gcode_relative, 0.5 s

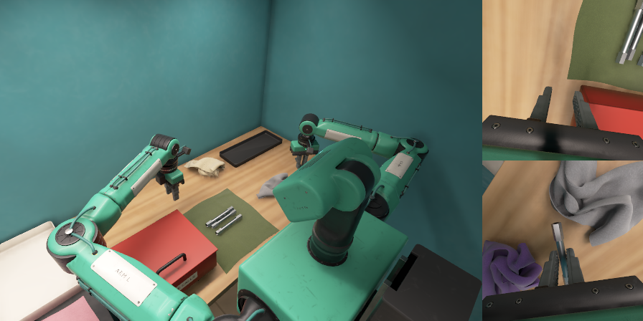R 443 -512 75, 0 0 -100, 57 82 0, 13. L 624 26 118, 0 -1 -100, -100 -1 0, 34. Base. Camera -63 374 841, 56 -56 -61, -69 -72 3

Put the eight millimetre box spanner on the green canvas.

T1 G91 G1 X13.0 Y98.2 Z32.9 A-0.1 B-0.2 C-13.0 S8.7
